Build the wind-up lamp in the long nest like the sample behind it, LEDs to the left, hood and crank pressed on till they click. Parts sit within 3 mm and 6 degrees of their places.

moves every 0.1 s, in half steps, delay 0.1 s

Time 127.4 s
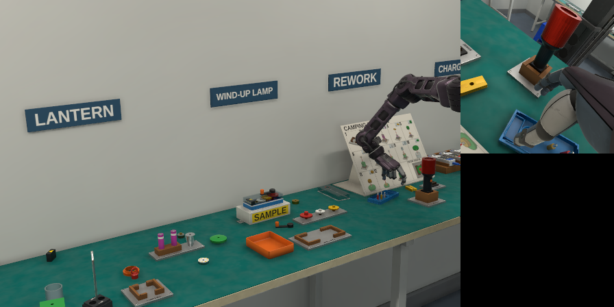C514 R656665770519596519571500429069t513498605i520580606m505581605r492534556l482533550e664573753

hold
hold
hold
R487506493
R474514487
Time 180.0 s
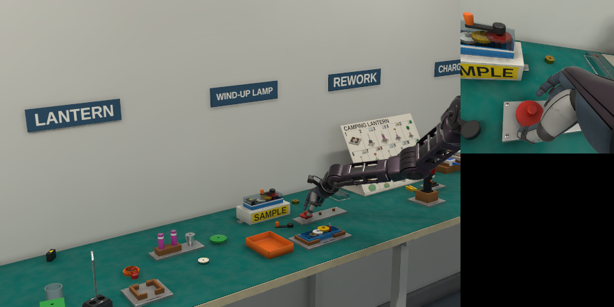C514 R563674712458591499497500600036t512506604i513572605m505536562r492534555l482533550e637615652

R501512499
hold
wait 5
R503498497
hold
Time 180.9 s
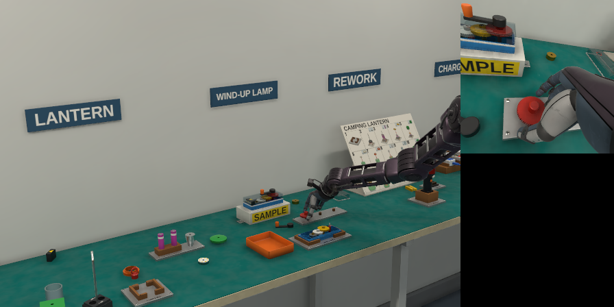C514 R563676712458591499497500600036t512506604i513572605m505536562r492534555l482533550e635616651

hold
hold
Rt501512500i500488500
Rt501506500i500495500
Rt500505500i500496500
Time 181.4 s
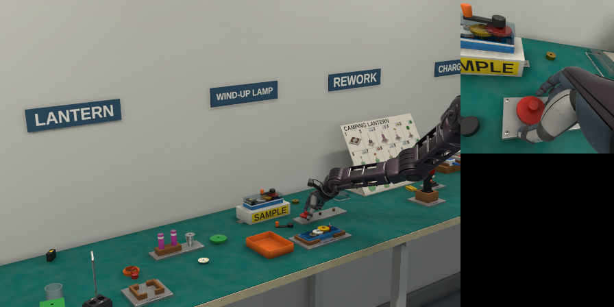C514 R563676712458591499497500600033t512508604i513571605m505536562r492534555l482533550e636616651

Ri500499500
Rt500506499i500492499m500500499l500500499
Rt501512498i501487498m500500497r500500498l500500498
Rt501515498i502484498l501500498
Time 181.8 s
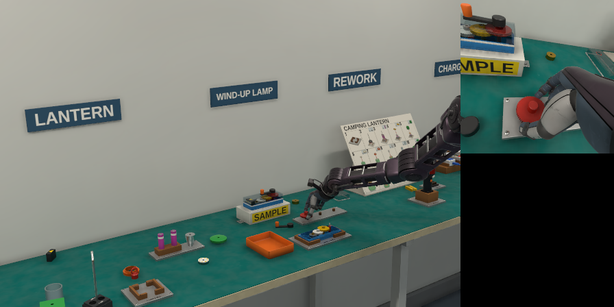C514 R563676712458591499497500600025t513513604i512565605m505536562r492534555l482533550e636616651

Rm500500497r500500498l501500498
R500488497t501515497i502484497m500500497r500500498l501501498
R500472497500498500500r499500498
R505454489500492500500m500500497r499500498l500500498
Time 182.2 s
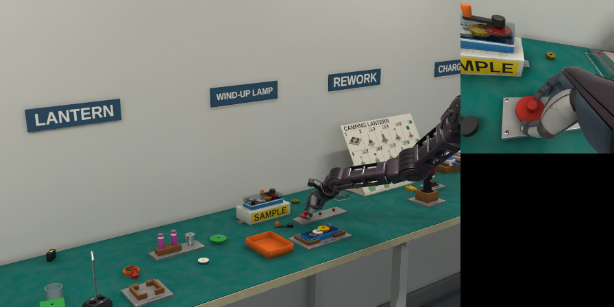C514 R563676712458591499497500600023t512514604i513564606m505536558r492534553l483533547e636616651

R513440469500480500500r500500498l500500498
R524442446500470500500
R532458423500464500500m500500498r500500498l500500498e590472522
R536478410500464500500e587480510
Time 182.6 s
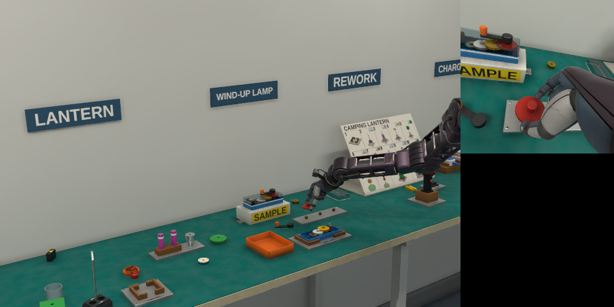C514 R566665705459591493482499598023t512514604i513564605m505536555r492534550l482534545e652610658

R538492404500462500500e581484502
R538502404497462500500m500501499r500501498l500501499
R536510410497464500500
R529520426499472501500
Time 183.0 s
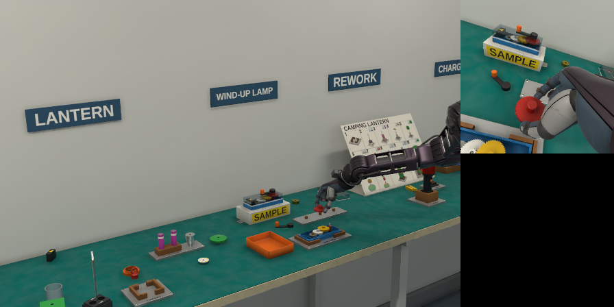C514 R573663688461591484461499592023t512514604i513564605m505537554r492534549l482534544e664608658

R519530451500480500500
R509526473
R503514489
hold
